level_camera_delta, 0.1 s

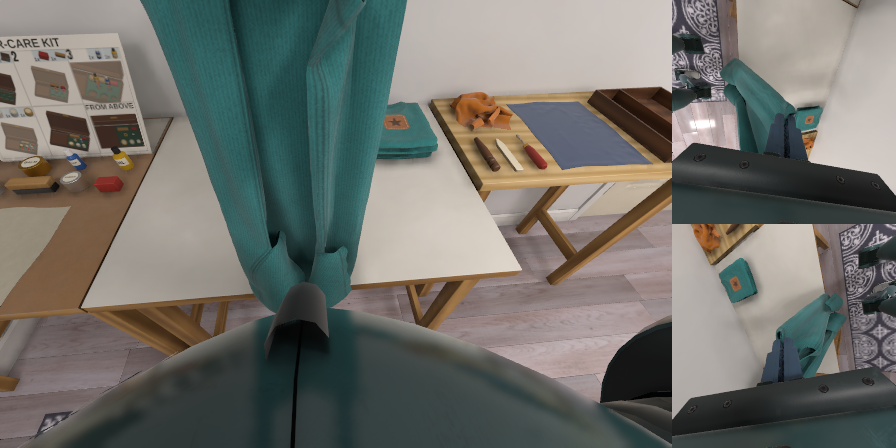R 24 25 221, 1 89 46, -1 46 -89, 3. L -116 19 229, 0 89 46, 1 -46 89, 4. Base. Head -6 52. Camera 1300, 0 78 62, 100 0 0

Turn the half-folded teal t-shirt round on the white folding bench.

R510504495496494500497 L510504488496494500496 B500500500
